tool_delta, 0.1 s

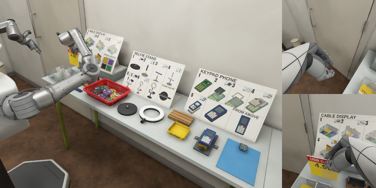R -502 495 1410, -38 83 41, 63 -10 77, 0, tips 17 42 134, 25 56 135, 7 57 135, -11 47 60. L -794 512 1432, 45 87 22, 43 0 -90, 15, tips 16 -35 134, 26 -66 136, 7 -66 135, -11 -43 71. Base. Camera 705, 3 52 85, 100 -5 0

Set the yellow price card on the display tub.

R506496532500500500500t495514495i498493497m499494497r500499500 L500499498500500500500t500500500i500499500m500501500r500500500 B500500500
